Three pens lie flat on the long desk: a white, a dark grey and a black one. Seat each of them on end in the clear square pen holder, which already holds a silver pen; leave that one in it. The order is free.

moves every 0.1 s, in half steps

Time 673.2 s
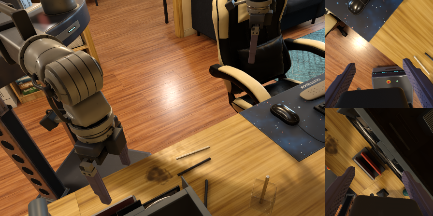C539 R465603324500600500468500405080e448540342 L565603435500600500468500405080e542540445

R500498502500500500460 L500498502
R505498514501496496460 L498498508499500498500
R516498533500492492460 L493498519497498495500
R529496557500486485500 L487498534498496493500
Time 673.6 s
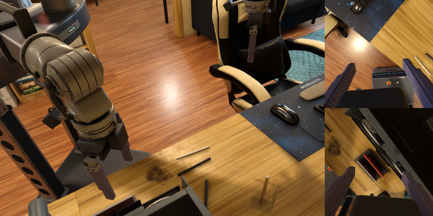C539 R468603328503600500471501404078e448540344 L564603437502600499469500405080e541540447

R539494580499480481500 L484496545496494491500
R546492594500476475460 L484496554495494488500
R550490604499474473468 L481496557495492488500
R549486606499474473500 L479494559495492486500
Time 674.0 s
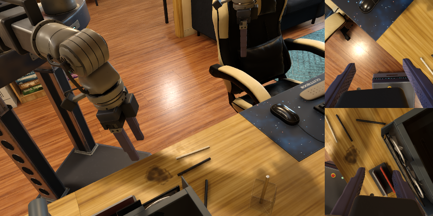C539 R475602344517599502486504401046e445540359 L561602446508600497473499404080e533540457

R551484608501472473500 L476494562494492484500
R551480608501472471500 L473492565494492484500
R549478608501472471500 L471492565494492484500
R545476607499472473500 L472490561496492484500
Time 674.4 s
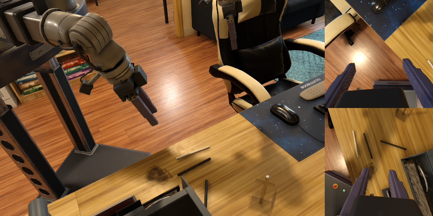C539 R486598368537593507508505400032e443540375 L555601459521598493478498402080e520540469

R547474607499472473500 L470490558496492484500
R543472604501474473500 L472490553497492487500
R541470599501474473500 L473490547497494489500
R532474583502478478500 L478490538497496489500
